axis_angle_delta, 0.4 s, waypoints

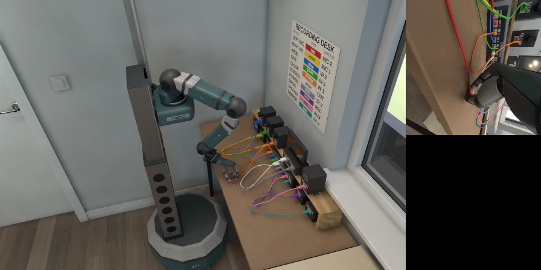R 289 -205 13, 6 -69 -72, 100 8 0, 4, tips 15 35 124, 16 63 125, 7 44 70. Base. Camera -13 -1339 1219, 12 79 -60, 97 -21 -9

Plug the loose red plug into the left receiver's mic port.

position: 1.1 0.0 0.0; rotation: 0.05 -0.06 1.00 0.9; gripper: 1.0; thumb: 0.0 -0.6 0.1; index: 0.0 0.1 0.0; middle: 0.0 0.0 0.3
base: 0.0 0.0 0.0
